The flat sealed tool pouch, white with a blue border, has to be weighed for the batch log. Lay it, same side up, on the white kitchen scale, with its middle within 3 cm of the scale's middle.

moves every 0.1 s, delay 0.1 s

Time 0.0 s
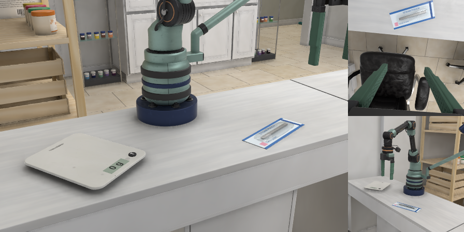C523 R580544427501600499590500544080

hold
R499503503500504500500
R497508508500509500500
R495515515500513500500
R494523522500517500500
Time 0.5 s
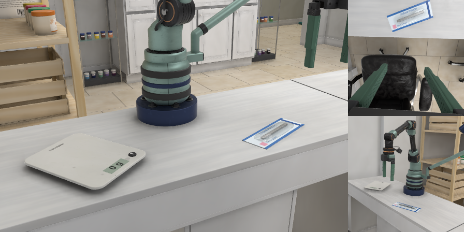C523 R579548431501600499595500532080

R492527526500518500500
R491527526500518500500
R491527527500519500500
R491528527500519501500
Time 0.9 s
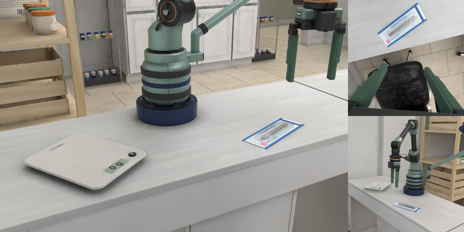C523 R575560442501600499600499504080

R492528527500518501500
R492527527500518500500
R491527526500518500500
R491528526500519500500
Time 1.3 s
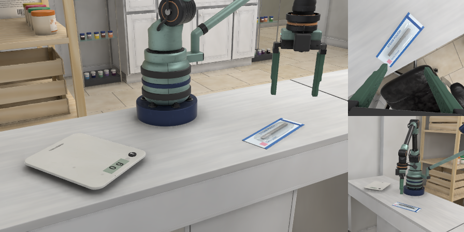C523 R571573454501600500597499476080

R492530525500519501500
R493532522500518501500
R495533516500518500500
R496532510500519500500
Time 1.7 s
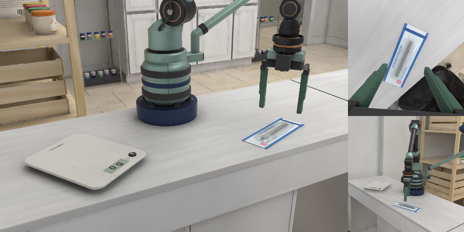C523 R568587464500600500586500449080

R498526506500517500500
R499517502500513500500
R500509500500508500500
hold
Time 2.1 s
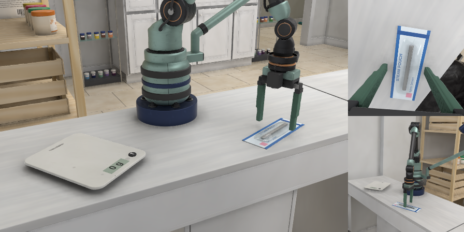C523 R567596465500600500574500433080

hold
hold
R500501499500501500500
R499503498
R499504497500501499500
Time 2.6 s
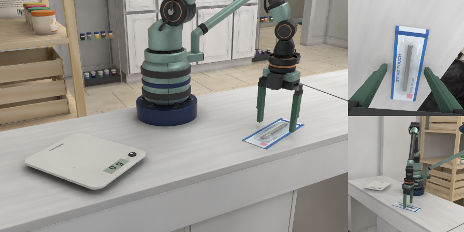C523 R567596465500600500573500432080

R499504496500501499500
R499504496500501500500
R499505497500501500500
R499505498500501500500
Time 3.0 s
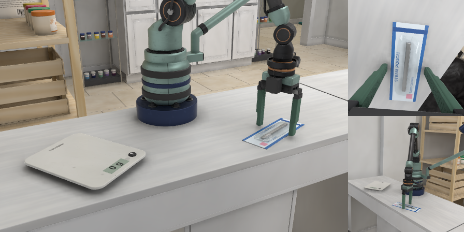C523 R567598463500600500572499431080

R500503499
R500503500
R500504500
R500504500
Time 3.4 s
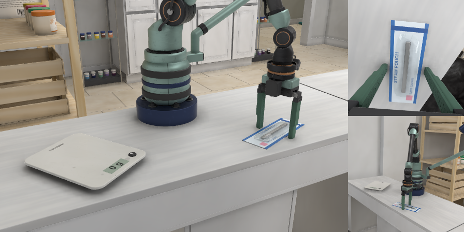C523 R567599463501600500572499430080

R500500500
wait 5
R500500500500500500483
hold
hold
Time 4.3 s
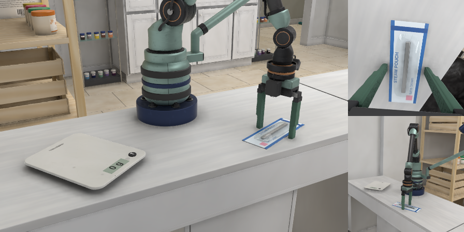C523 R567599463501600500572499430080

hold
hold
hold
R500501500
R500503500
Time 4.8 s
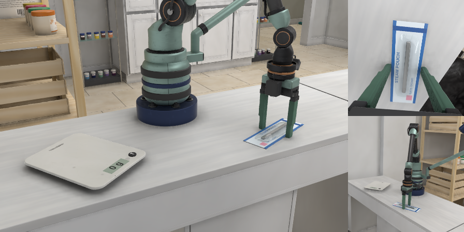C523 R567599463501600500572499430064

R500499500
R499491501
R499481501
R500474500
R500478500
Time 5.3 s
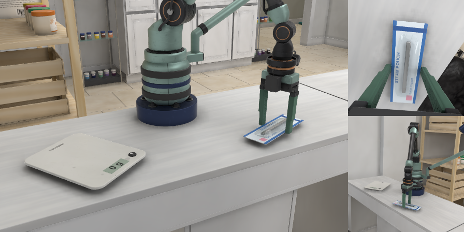C523 R567594463501600500572499430064

R500490500
hold
R500500500
hold
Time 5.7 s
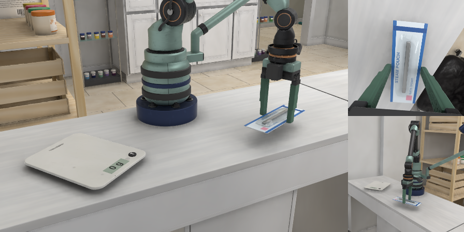C523 R567589463501600500572499430064

R496500497
R488500492500499500500
R477499485500498500500
R466499478500497500500
R459499474500497500500
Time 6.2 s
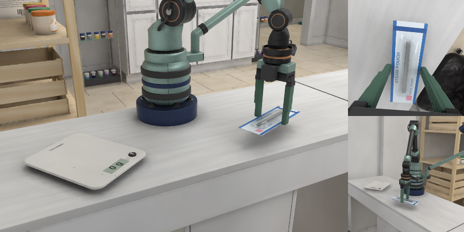C523 R559589458501600500573499432064

R457499473500497500500
R457499473500497500500
R456500472500497500500
R455500473500496500500
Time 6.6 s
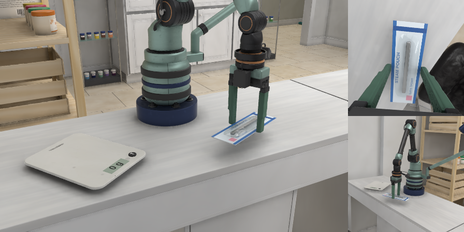C523 R540589446501600499576499435064

R454499474501496500500
R454499477501497500500
R452499481500497500500
R451499485500497500500
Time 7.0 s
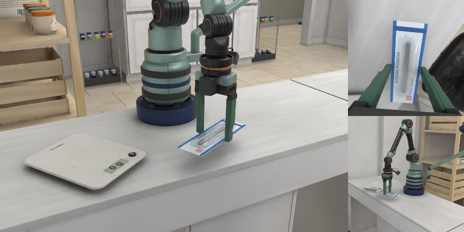C523 R522589435500600500579500439064

R450499489500497500500
R449499492500497500500
R449499494500497500500
R449499495500497500500
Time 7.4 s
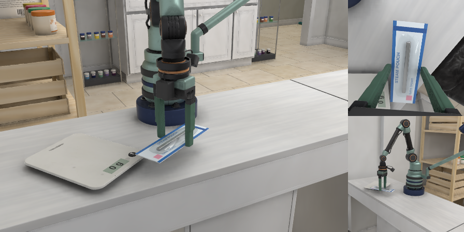C523 R497588430500600500582500443064

R448499495500497500500
R448499495499497500500
R449500495499497500500
R451502495500497500500
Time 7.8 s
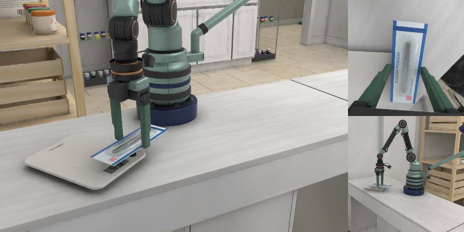C523 R474588427500600500585500447064

R455506495500497500500
R466509496499497500500
R482511498499497500500
R493509499
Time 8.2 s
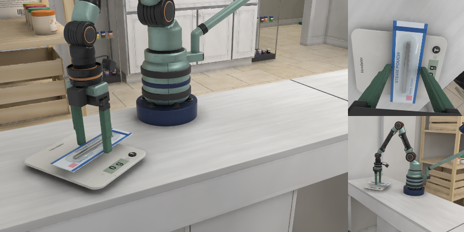C523 R457591425500600500587500451064

R498505499
hold
R500500500500500500500
hold
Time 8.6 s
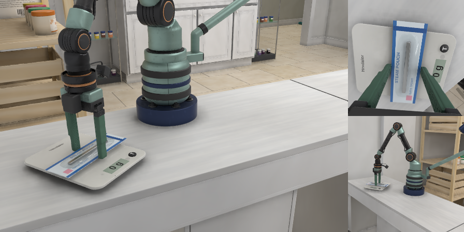C523 R456593425500600500587500451064

R499500500
R497502500
R496504501
R498504501
R499503500
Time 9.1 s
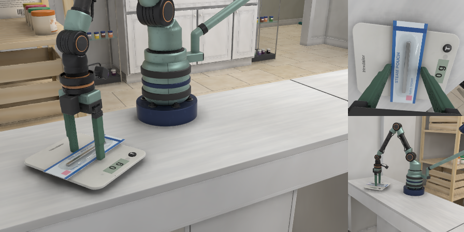C523 R455594425500600500587500451064

R500503500
R500504500
R500504500
R500500500
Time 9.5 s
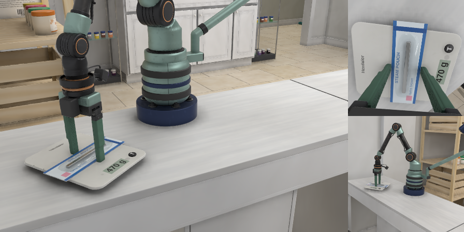C523 R455595425500600500587500451064

hold
hold
hold
hold
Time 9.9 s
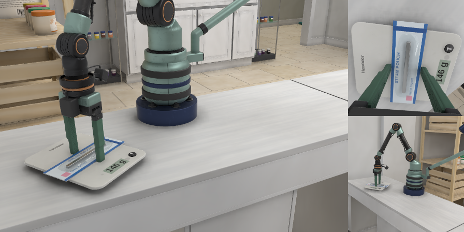C523 R455595425500600500587500451064

hold
R500500500500500500516
hold
hold
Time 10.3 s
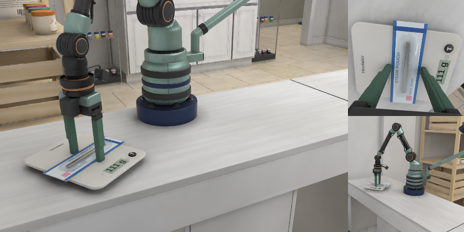C523 R455595425500600500587500451069

hold
R500497500
R500487500
R500475501
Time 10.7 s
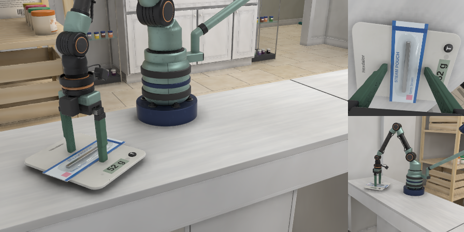C523 R455592425500600500587500451080

R500461500
R500452500
R500455500
R500465500
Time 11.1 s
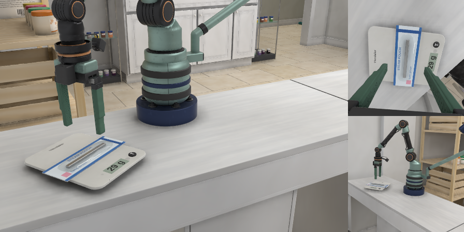C523 R455574426500600500587500451080

R500480500
hold
hold
hold
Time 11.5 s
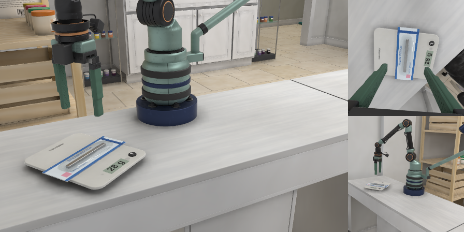C523 R455569426500600500587500451080

hold
hold
hold
hold
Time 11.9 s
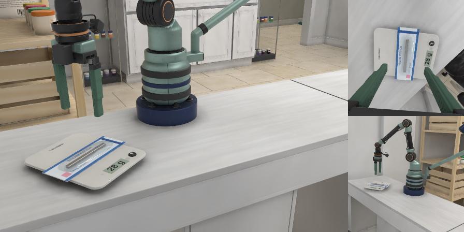C523 R455569426500600500587500451080

hold
hold
hold
hold
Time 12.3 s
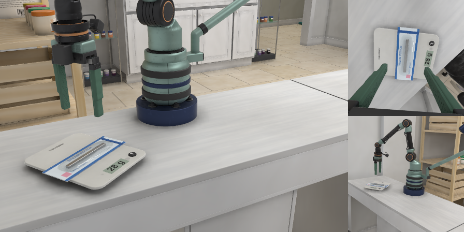C523 R455569426500600500587500451080

done
